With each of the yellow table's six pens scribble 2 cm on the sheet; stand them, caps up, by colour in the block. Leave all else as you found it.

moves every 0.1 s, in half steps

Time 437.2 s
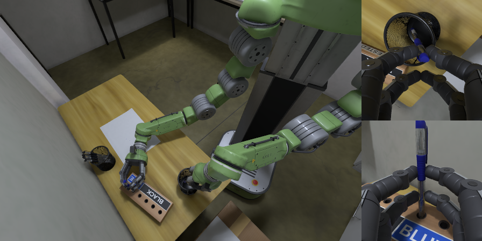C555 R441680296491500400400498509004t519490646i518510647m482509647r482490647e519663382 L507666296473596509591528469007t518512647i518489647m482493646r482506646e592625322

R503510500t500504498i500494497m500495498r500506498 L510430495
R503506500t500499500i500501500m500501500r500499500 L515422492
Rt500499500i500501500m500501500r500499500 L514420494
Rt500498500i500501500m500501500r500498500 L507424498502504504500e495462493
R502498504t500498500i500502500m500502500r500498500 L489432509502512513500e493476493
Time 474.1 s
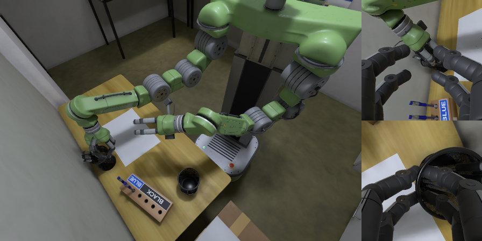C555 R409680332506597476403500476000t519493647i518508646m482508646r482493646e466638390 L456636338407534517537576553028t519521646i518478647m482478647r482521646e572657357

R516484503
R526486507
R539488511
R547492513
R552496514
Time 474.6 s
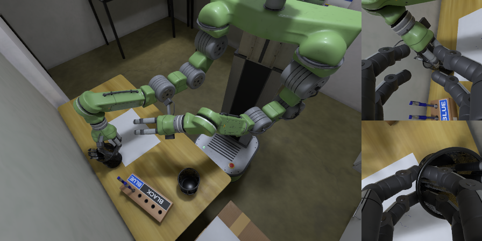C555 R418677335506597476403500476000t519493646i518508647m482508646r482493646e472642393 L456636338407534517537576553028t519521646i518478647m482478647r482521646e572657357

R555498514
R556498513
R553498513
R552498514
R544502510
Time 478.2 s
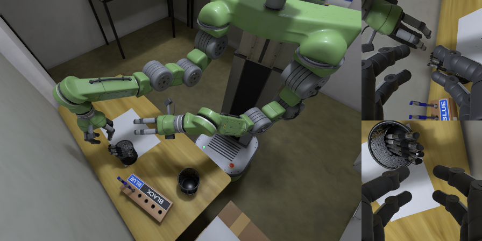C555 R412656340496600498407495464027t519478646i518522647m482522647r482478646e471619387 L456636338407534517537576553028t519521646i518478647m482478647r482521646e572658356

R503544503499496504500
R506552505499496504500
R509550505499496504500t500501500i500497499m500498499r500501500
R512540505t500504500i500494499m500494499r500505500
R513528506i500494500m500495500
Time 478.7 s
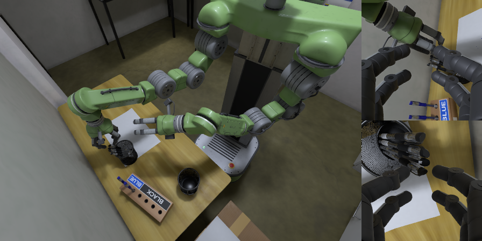C555 R413669341493600497408492461024t519479646i518520646m482520646r482479646e473632389 L456636338407534517537576553028t519521646i518478647m482478647r482521646e572658356

R512516505t500504500m500496500r500505500
R509510502t500504500i500496500m500496500r500505500
Rt500504500i500495500m500495500r500505500
Rt500504500i500495500r500505500
R504498501t500502500i500495500m500496500r500505500
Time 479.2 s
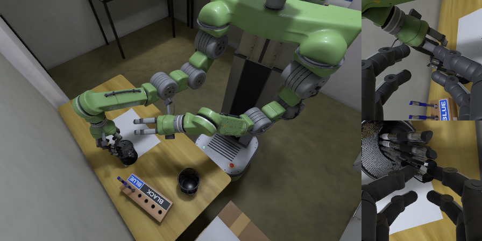C555 R414672341493600497408492461013t519485647i518514647m482513646r482487647e475635390 L456636338407534517537576553028t519521646i518478647m482478647r482521646e572658356

Rt500499500i500500499m500495500r500505500
Rm500495500r500505500
Rm500495500r500505500
Rm500495500r500505500
Rt500502499i500497499m500498499r500502499
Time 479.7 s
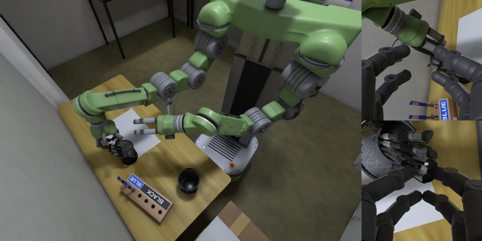C555 R414672341493600497408492461014t519484646i518514646m482507647r482493647e475635390 L456636338407534517537576553028t519521646i518478647m482478647r482521646e572658356

Rt500504499i500494499m500496498r500504498
hold
Rm500496498r500504498
Rt500503499i500495498r500504498
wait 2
R506494503
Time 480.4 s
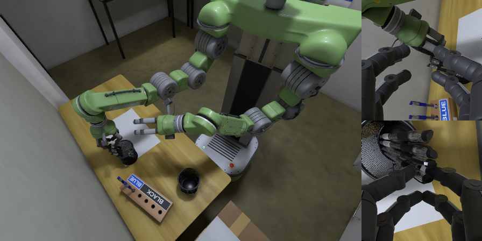C555 R414672341493600497408492461010t519486646i518512646m482507646r482494646e475635390 L456636338407534517537576553028t519521646i518478647m482478647r482521646e572658356

R510490504
R516486506
R522480509
R529470513497500500500
R533464517496500502500t500503499i500497499
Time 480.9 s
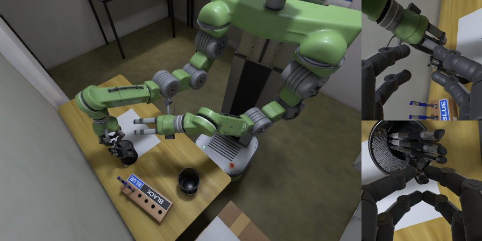C555 R418667343492600496408492461007t519487646i518510645m482507646r482494646e478634392 L456636338407534517537576553028t519521646i518478647m482478647r482521646e572658356

R536456519492500503500
R537450522486500504500i500499500
R530446524479502502500
R521446524473502503500i500498499m500495498r500505498
R511448526471502506500t500502500i500497499m500494498r500506498
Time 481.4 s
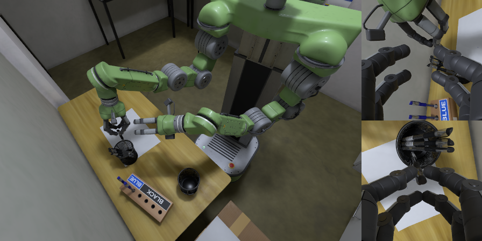C555 R426654348488597480409482464006t519488646i518510645m482507646r482494646e486632402 L456636338407534517537576553028t519521646i518478647m482478647r482521646e572658356

R506450527466502507500i500496499
R507454522466496507500i500498499m500495498r500505498e508528539 Le499498499
R511458521468488509500t500502499i500498500
R515466516470478513500t500503499m500494498r500506498
R520472510470468516500i500497499r500507497
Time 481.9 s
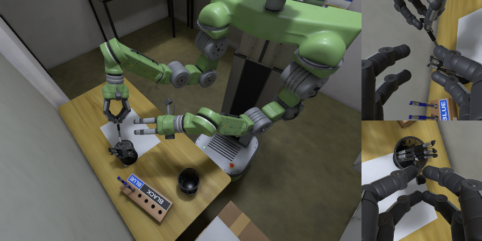C555 R428642354483585450414463465005t519488646i518509646m482507646r482494646e489640413 L456636338407534517537576553028t519521646i518478647m482478647r482521646e572658356

R522480506471460520500t500503499i500496498m500493497
R520482502471458523500i500495498
R520484499472458526500t500503499i500496499m500493497
R523484499470460527500
R523484499469462528500
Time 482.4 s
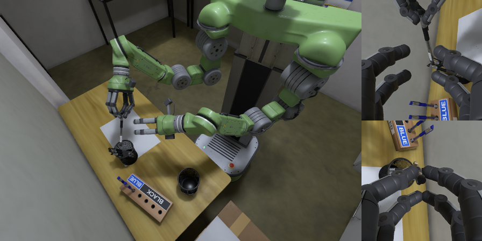C555 R433637353491565424442435451004t519489646i518509646m482506646r482494646e491651420 L456636338407534517537576553028t519521646i518478647m482478647r482521646e572658356

R521484500470464530500
R520484499473468530500
R517488499476474527500
R514492499480482519500
R510492501486488512500t500502499i500497499m500494498r500506498
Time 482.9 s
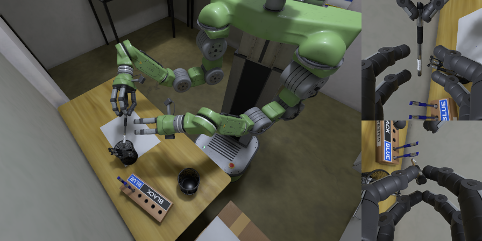C555 R438633353499543410474413459004t519489646i518509646m482506646r482494646e492659424 L456636338407534517537576553028t519521646i518478647m482478647r482521646e572658356

R506494500495494506500i500498499
R503498500499498501500
R503500500
Ri500497499
hold
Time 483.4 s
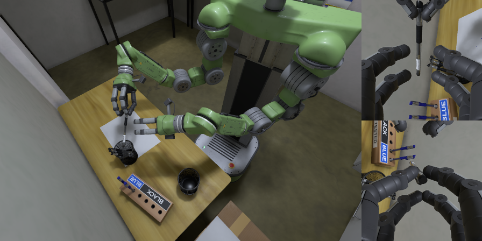C555 R438633353501541409477411460004t519489646i518509646m482506647r482494647e492660425 L456636338407534517537576553028t519521646i518478647m482478647r482521646e572658356

hold
Re484522494
R503500500
hold
hold
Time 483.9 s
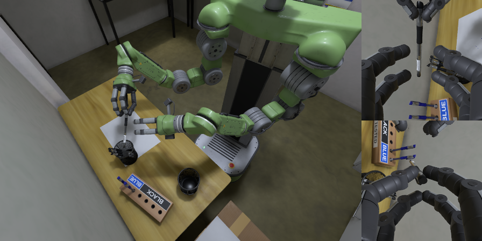C555 R438633353501541409477411460004t519489646i518509646m482506647r482494647e491661424 L456636338407534517537576553028t519521646i518478647m482478647r482521646e572658356

hold
hold
Re491510498 L492504500502504504500t500497500i500503500m500503500r500497500e499498499
L479508500503510506500t500496499i500506498m500506498r500495499
L463512499505514510500t500499500i500502500m500502500r500499500
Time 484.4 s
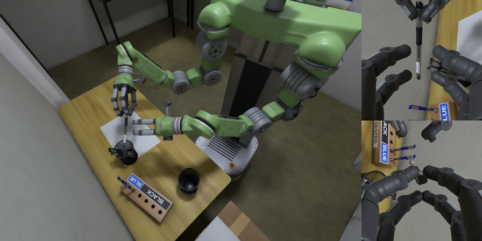C555 R438633353501541409477411460004t519489646i518509646m482506647r482494647e490663424 L455637338407532519537576553025t519520646i518479647m482479647r482520646e571657355

L455514499506516514500t500497500i500505499m500505499r500495499
L453516504506514511500t500492497i500512496m500512496r500488496
L461510508505508507500t500498499i500503499m500503499r500497499
L475506507t500502501i500497501m500496501r500503501
L486502506t500502502i500497503m500497503r500504503
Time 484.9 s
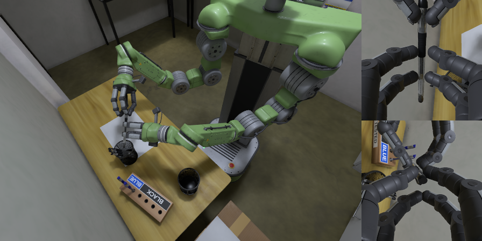C555 R438633353501541409477411460004t519489646i518509646m482506647r482494647e490663424 L442641339408524531537577552013t519516645i518486645m482487645r482514645e563657352

L496500504t500499502i500501502m500501502r500499502
L500500503t500496501m500503501r500497501
Lt500495500i500505500m500505500r500495500
Lt500494500i500505500m500505500r500495500
Lt500494500i500505500m500505500r500495500
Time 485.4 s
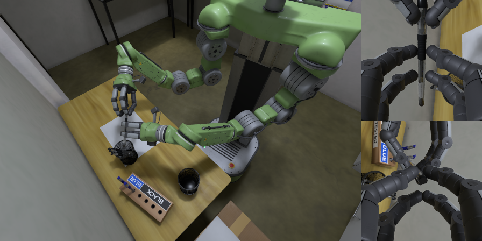C555 R438633353501541409477411460004t519489646i518509646m482506647r482494647e490663424 L441641340408523531537577552009t519512647i518487647m482488647r482513647e562657352

Lt500499499i500502499m500502499r500499499
Lt500494497i500510496m500510496r500491496
Lt500489494i500518491m500517491r500483492
Lt500485492i500522488m500521489r500478489
L503498500t500485493i500521489
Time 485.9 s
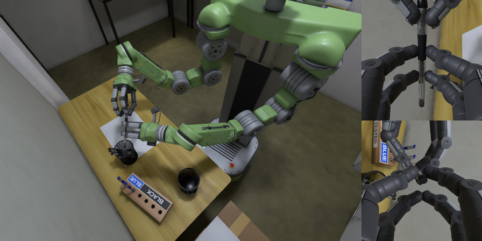C555 R438633353501541409477411460004t519489646i518509646m482506647r482494647e490663424 L441641340408523531537577552005t519511646i518489646m482491646r482511646e562657352

hold
Lr500480490
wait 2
Lt500493497i500511496m500510496r500489496
Lt500499500i500501500m500501500r500499500
Lt500501500i500499500m500499500r500501500
Rt500501500 Lt500502500i500499500m500499500r500501500
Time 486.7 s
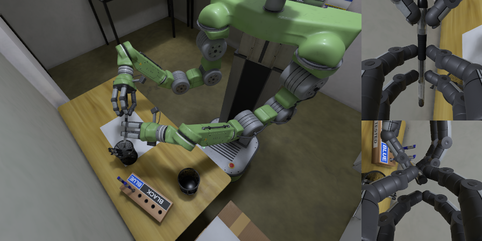C555 R438633353501541409477411460004t519489646i518509646m482506647r482494647e490663424 L441641340408524530537577552008t519512647i518488647m482489647r482512647e562657352

Lt500502499i500498499m500499499r500502499
Lt500502499i500498499m500498499r500502499
Lt500505500i500494500m500493500r500506500
Rt500503499
hold
